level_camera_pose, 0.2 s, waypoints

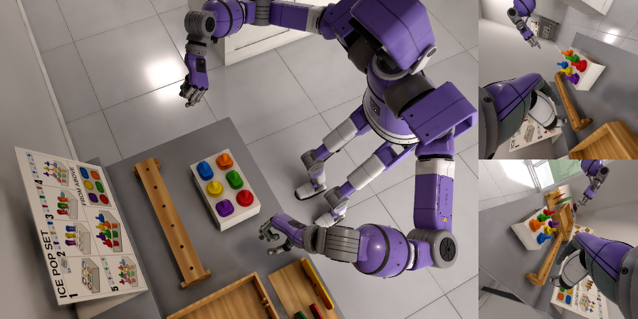R -130 991 694, -54 79 -29, 46 0 -89, 15, tips 15 26 124, 15 68 126, 6 44 74, -10 40 66. L 104 991 252, -54 79 -29, 47 0 -88, 14, tips 15 -26 124, 16 -67 125, 6 -44 74, -10 -40 66. Base. Camera 1234, 3 90 44, 100 -3 0
R467748424446579471546500411015t500500500i500500500m500500500r500500500 L526748313446579471547500412014t500500500i500500500m500500500r500500500 B500500500

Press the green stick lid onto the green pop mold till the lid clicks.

done
